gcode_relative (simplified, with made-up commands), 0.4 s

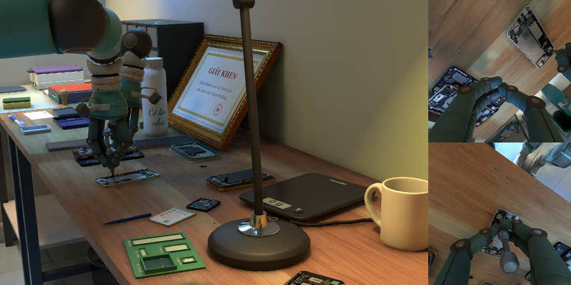R 504 -87 58, 0 0 -100, -55 83 0, 4, tips 0 -10 145, 12 9 146, -12 13 146. L 563 49 56, -29 -12 -95, -70 -65 29, 0, tips 0 6 145, 12 -4 146, -12 -3 146. Base. Camera 172 -1256 391, 43 87 -25, 90 -45 -2

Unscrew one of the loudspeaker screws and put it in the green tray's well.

T1 G91 G1 X-0.1 Y-0.3 Z-3.0 A0.0 B0.0 C0.0 S0.0
